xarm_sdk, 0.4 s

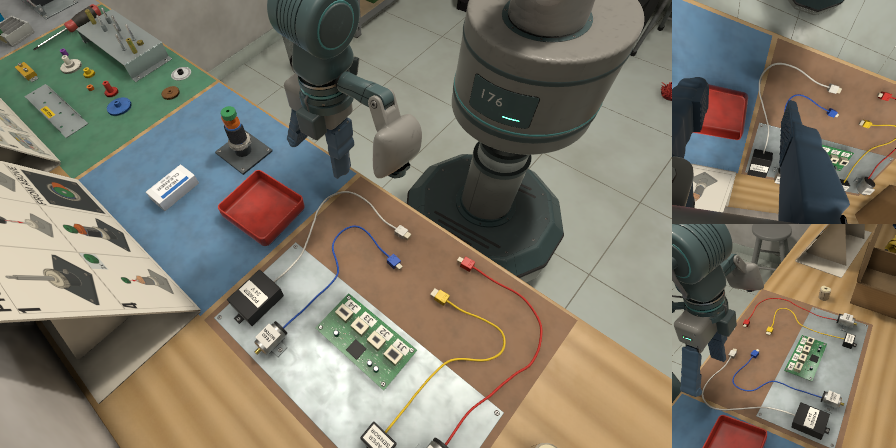R 603 -85 134, -1 3 -100, 5 100 3, 78. Camera 919 219 650, -37 -39 -84, -62 78 -9
arm.set_servo_cartesian([602.6, -85.4, 134.3, 178.3, -0.5, 177.1])
arm.set_gripper_position(739)

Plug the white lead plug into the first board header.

arm.set_servo_cartesian([597.3, -61.7, 137.6, 170.2, -4.7, 164.1])
arm.set_gripper_position(225)
